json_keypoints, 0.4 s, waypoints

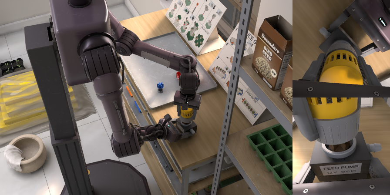R 421 -81 27, 89 24 -39, 26 -97 0, 80. L 426 -77 107, 0 0 -100, -84 54 0, 57. Base. Camera -3 -1162 1454, 15 67 -73, 97 -26 -3
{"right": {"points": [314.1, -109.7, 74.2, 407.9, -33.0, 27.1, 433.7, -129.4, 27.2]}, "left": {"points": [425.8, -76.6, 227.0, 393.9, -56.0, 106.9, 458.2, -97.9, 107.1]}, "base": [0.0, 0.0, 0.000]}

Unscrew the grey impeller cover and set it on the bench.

{"right": {"points": [313.6, -110.0, 75.6, 409.0, -39.4, 28.7, 431.4, -123.4, 28.4]}, "left": {"points": [463.4, -17.5, 235.3, 447.1, 10.5, 115.2, 479.5, -46.4, 115.4]}, "base": [-0.5, 0.1, 0.000]}
